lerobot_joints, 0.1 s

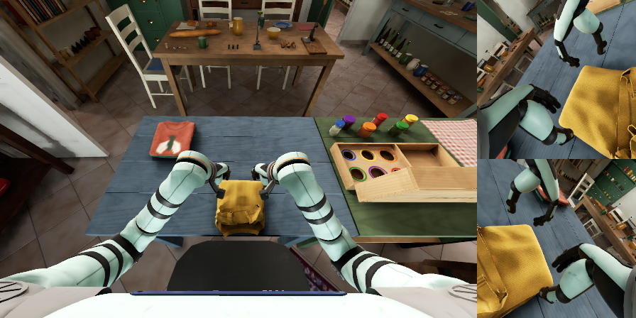R joints 17 13 -27 129 59 -125 61, 369 -69 887, -13 0 -99, 89 44 -12, 40, tips 13 13 105, 17 66 106, 3 65 105. L joints 22 16 -33 127 60 -124 68, 369 63 887, -14 0 -99, -89 45 13, 40, tips 13 -13 104, 17 -66 105, 3 -65 105. Torso joints 277. Base. Head 0 50. Camera 125 9 1394, 56 0 -83, 0 -100 1
{"right_j1.pos": 17.0, "right_j2.pos": 12.9, "right_j3.pos": -27.3, "right_j4.pos": 128.7, "right_j5.pos": 58.9, "right_j6.pos": -124.9, "right_j7.pos": 60.6, "right_grip.pos": 49, "right_thumb_x.pos": 12.9, "right_thumb_y.pos": 12.9, "right_thumb_z.pos": 104.5, "right_index_x.pos": 17.5, "right_index_y.pos": 65.6, "right_index_z.pos": 105.7, "right_middle_x.pos": 3.4, "right_middle_y.pos": 65.1, "right_middle_z.pos": 105.0, "left_j1.pos": 21.8, "left_j2.pos": 15.9, "left_j3.pos": -32.7, "left_j4.pos": 127.0, "left_j5.pos": 60.4, "left_j6.pos": -124.4, "left_j7.pos": 67.8, "left_grip.pos": 50, "left_thumb_x.pos": 12.6, "left_thumb_y.pos": -12.7, "left_thumb_z.pos": 104.1, "left_index_x.pos": 17.4, "left_index_y.pos": -65.6, "left_index_z.pos": 105.1, "left_middle_x.pos": 3.4, "left_middle_y.pos": -65.5, "left_middle_z.pos": 105.2, "t1.pos": 276.8, "forward.pos": 0.0, "left.pos": 0.0, "turn_left.pos": 0.0, "pan.pos": 0.0, "tilt.pos": 50.0}

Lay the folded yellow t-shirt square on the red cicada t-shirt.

{"right_j1.pos": 18.5, "right_j2.pos": 12.4, "right_j3.pos": -26.2, "right_j4.pos": 125.3, "right_j5.pos": 58.5, "right_j6.pos": -124.0, "right_j7.pos": 60.9, "right_grip.pos": 50, "right_thumb_x.pos": 12.8, "right_thumb_y.pos": 13.0, "right_thumb_z.pos": 104.5, "right_index_x.pos": 17.5, "right_index_y.pos": 65.5, "right_index_z.pos": 105.7, "right_middle_x.pos": 3.4, "right_middle_y.pos": 65.2, "right_middle_z.pos": 104.9, "left_j1.pos": 23.3, "left_j2.pos": 15.1, "left_j3.pos": -32.2, "left_j4.pos": 123.5, "left_j5.pos": 59.6, "left_j6.pos": -123.6, "left_j7.pos": 68.1, "left_grip.pos": 50, "left_thumb_x.pos": 12.8, "left_thumb_y.pos": -12.2, "left_thumb_z.pos": 104.4, "left_index_x.pos": 17.2, "left_index_y.pos": -66.3, "left_index_z.pos": 105.2, "left_middle_x.pos": 3.4, "left_middle_y.pos": -65.4, "left_middle_z.pos": 105.2, "t1.pos": 276.7, "forward.pos": 0.1, "left.pos": 0.0, "turn_left.pos": 0.0, "pan.pos": -0.1, "tilt.pos": 50.0}
